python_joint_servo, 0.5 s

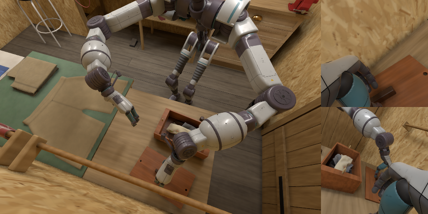R joints 105 34 -73 90 104 -53 -35, 784 42 959, 4 24 -97, 17 96 24, 52, tips 21 22 153, 30 94 155, 6 94 154. L joints 108 52 -85 86 55 -58 50, 895 342 855, 0 0 -100, -99 -11 0, 36, tips 21 -30 153, 30 -86 154, 6 -87 155. Torso joints 395. Camera 974 356 1690, -40 -27 -88, -59 81 2
right.servo_j([1.833, 0.599, -1.283, 1.564, 1.815, -0.924, -0.607])
right.gripper.move(0.052)
right.move_thumb(0.021, 0.022, 0.153)
right.move_index(0.030, 0.094, 0.155)
right.move_middle(0.006, 0.094, 0.154)
left.servo_j([1.880, 0.909, -1.491, 1.502, 0.967, -1.004, 0.870])
left.gripper.move(0.036)
left.move_thumb(0.021, -0.030, 0.153)
left.move_index(0.030, -0.086, 0.154)
left.move_middle(0.006, -0.087, 0.155)
torso.move(0.395)

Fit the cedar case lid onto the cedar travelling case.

right.servo_j([1.829, 0.598, -1.284, 1.563, 1.815, -0.922, -0.610])
left.servo_j([1.847, 0.891, -1.506, 1.473, 0.945, -0.959, 0.876])
torso.move(0.397)
